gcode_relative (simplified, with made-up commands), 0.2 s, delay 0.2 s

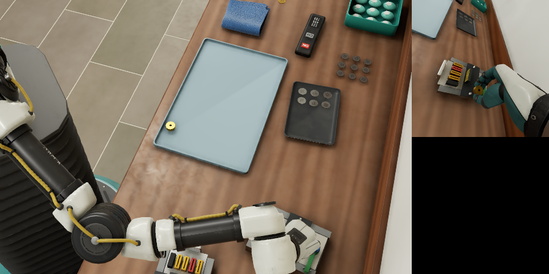R 457 -608 97, 0 0 -100, 94 34 0, 17, tips 15 29 124, 25 60 126, 6 62 125, -10 42 56, -22 42 51. Base. Camera 105 -886 1192, 25 48 -84, 88 -47 0

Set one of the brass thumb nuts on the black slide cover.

G91 G1 X0.3 Y0.3 Z-1.0 A0.0 B0.0 C0.0 S2.0
